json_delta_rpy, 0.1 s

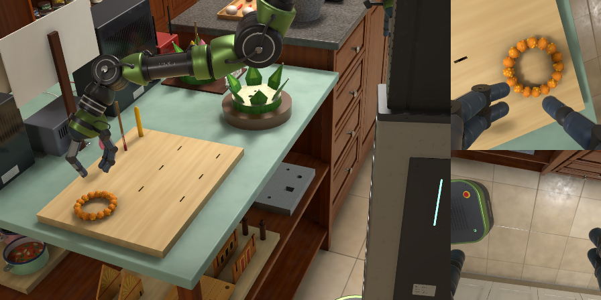R 563 71 188, 0 0 -100, 100 0 0, 126, tips 0 -75 146, 12 74 147, -12 74 147. L -71 768 123, -11 5 -99, -75 65 11, 34, tips 0 26 145, 12 -25 146, -12 -25 147. Base. Camera -1114 174 896, 81 21 -55, 20 -98 -7

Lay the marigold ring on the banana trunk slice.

{"left": {"position": {"x": -13.6, "y": 5.9, "z": -7.3}, "rotation": {"roll": 0.7, "pitch": -0.2, "yaw": -0.1}}}
